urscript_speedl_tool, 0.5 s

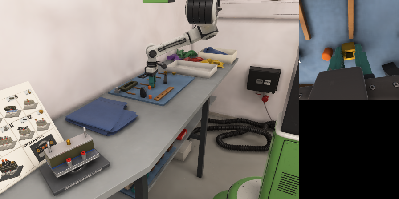R 3 518 1339, 0 100 0, 35 0 94, 24. Base. Camera 1397, -1 42 91, 100 3 0

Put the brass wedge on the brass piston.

speedl(in_tool([-0.001, 0.000, -0.103, 0.00, 0.00, 0.00]), a=5)
rq_move(255)
set_base([0.000, 0.000, 0.000])
